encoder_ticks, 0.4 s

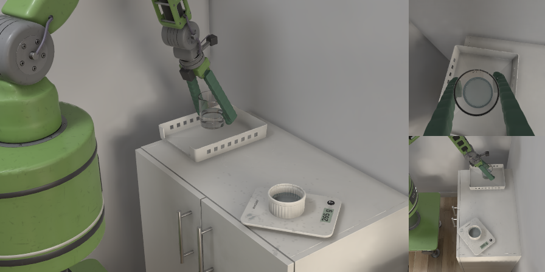R joints -18 52 108 -2 -6 2, 705 207 79, 43 14 -89, 31 -95 0, 81. Torso joints 97. Camera -334 -1283 937, 49 74 -46, 82 -57 -3
1843,2637,3274,2030,1974,2067,81,97

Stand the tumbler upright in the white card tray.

1843,2692,3253,2038,1939,2059,63,97
